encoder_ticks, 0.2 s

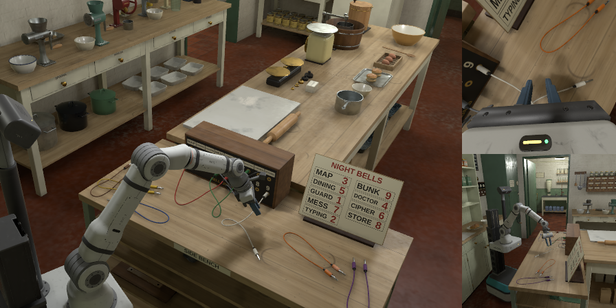R joints -2 32 88 -27 39 55, 733 -46 112, 40 -28 -87, -57 -82 0, 27. Torso joints 390. Base. Camera -282 -1109 1297, 53 65 -54, 80 -60 6
2031,2413,3048,1739,2492,2668,27,390,0,0,2048

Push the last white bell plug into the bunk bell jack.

2027,2421,3045,1678,2562,2862,27,390,0,0,2048
